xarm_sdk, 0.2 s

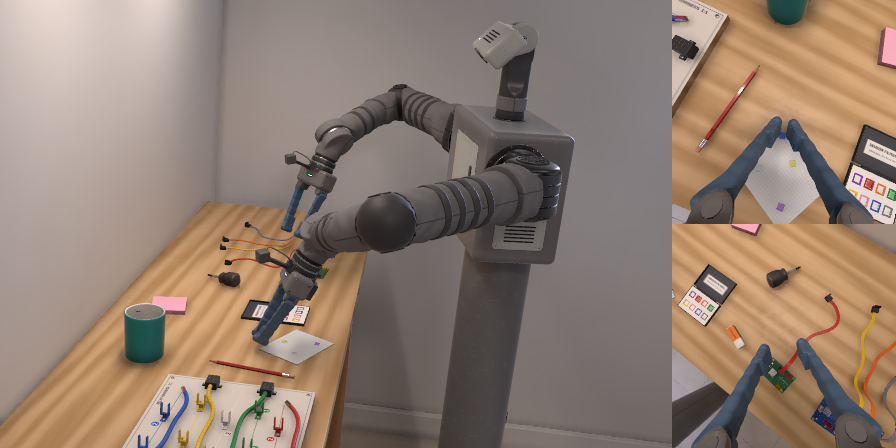R 441 -283 119, 35 23 -91, 54 -84 0, 40. L 524 154 31, 45 4 -89, 8 -100 0, 9. Camera 588 1761 798, -12 -95 -31, -99 10 8
right.set_servo_cartesian([440.7, -282.6, 119.1, 179.8, -24.9, 33.1])
right.set_gripper_position(277)
left.set_servo_cartesian([523.9, 154.5, 31.1, -179.9, -27.1, 4.2])
left.set_gripper_position(59)

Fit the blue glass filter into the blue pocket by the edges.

right.set_servo_cartesian([440.7, -282.7, 119.1, 179.8, -24.9, 33.1])
left.set_servo_cartesian([508.8, 120.5, 39.3, -179.9, -27.1, 1.3])
left.set_gripper_position(61)
